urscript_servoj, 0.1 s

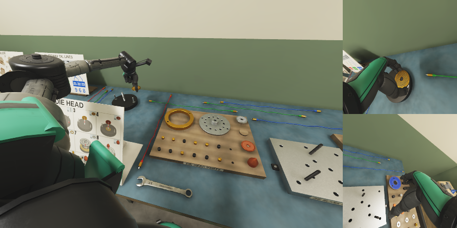R joints 112 43 -102 67 81 -66 36, 662 -299 300, 1 0 -100, 99 -17 1, 96, tips 15 -12 123, 21 106 124, 4 106 125, -13 107 122, -28 104 102. L joints 107 75 -118 65 68 -56 59, 502 672 133, -1 0 -100, -53 -85 0, 49, tips 15 -14 124, 24 -77 125, 6 -77 125, -10 -42 56, -22 -42 51. Torso joints 332. Base. Head 38 39. Camera 88 53 517, 58 48 -65, 62 -79 -3
servoj([1.9612, 0.7500, -1.7791, 1.1705, 1.4200, -1.1486, 0.6335]) # right
rq_move(0) # right
set_thumb([0.015, -0.012, 0.123]) # right
set_index([0.021, 0.106, 0.124]) # right
set_middle([0.004, 0.106, 0.125]) # right
set_ring([-0.013, 0.107, 0.122]) # right
set_little([-0.028, 0.104, 0.102]) # right
servoj([1.8741, 1.3019, -2.0654, 1.1292, 1.1839, -0.9861, 1.0268]) # left
rq_move(126) # left
set_thumb([0.015, -0.014, 0.124]) # left
set_index([0.024, -0.077, 0.125]) # left
set_middle([0.006, -0.077, 0.125]) # left
set_ring([-0.010, -0.042, 0.056]) # left
set_little([-0.022, -0.042, 0.051]) # left
set_torso([0.332])
set_base([0.000, 0.000, 0.0000])
set_head([0.6650, 0.6755])

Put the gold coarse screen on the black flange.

servoj([1.8395, 1.3625, -2.0374, 1.0355, 1.2376, -0.9148, 0.8801]) # left
rq_move(166) # left
set_thumb([0.016, -0.029, 0.122]) # left
set_index([0.023, -0.069, 0.124]) # left
set_middle([0.006, -0.070, 0.123]) # left
set_ring([-0.011, -0.042, 0.057]) # left
set_base([0.000, 0.000, 0.0002])
